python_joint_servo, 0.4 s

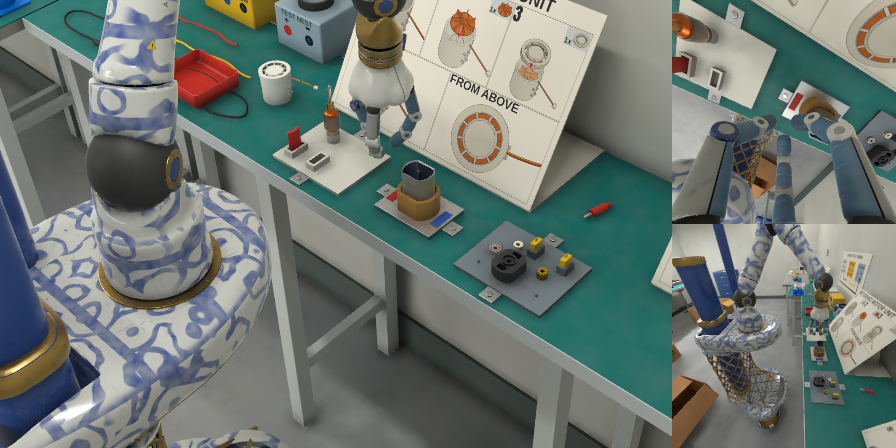R joints -29 25 -43 121 29 43 60, 439 -40 107, 2 4 -100, -5 -100 -4, 21, tips 0 -18 147, 15 9 146, -16 9 146. Torso joints 519. Base. Camera -404 -877 1031, 49 55 -67, 71 -70 -7
arm.servo_j([-0.511, 0.435, -0.759, 2.120, 0.508, 0.756, 1.038])
arm.gripper.move(0.021)
arm.move_thumb(0.000, -0.018, 0.147)
arm.move_index(0.015, 0.009, 0.146)
arm.move_middle(-0.016, 0.009, 0.146)
torso.move(0.519)
base.move(0.000, 0.000, 0.000)

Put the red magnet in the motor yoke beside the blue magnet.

arm.servo_j([-0.769, 0.443, -0.712, 2.160, 0.495, 0.683, 1.294])
arm.move_thumb(0.000, -0.019, 0.146)
arm.move_index(0.016, 0.009, 0.146)
